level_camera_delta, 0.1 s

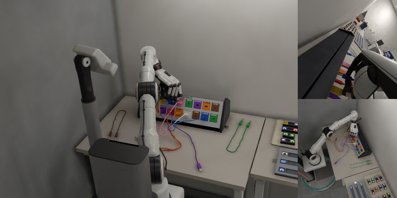R 45 1045 1780, -10 96 -25, 90 -2 -43, 0, tips 21 53 153, 26 80 157, 9 65 89, -14 62 79, -31 60 72. Base. Camera 1178, -3 50 87, 100 7 0

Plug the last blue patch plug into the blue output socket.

R504507505498498502500t508524486i506474483m500500500r500500500l501500500 B500500500
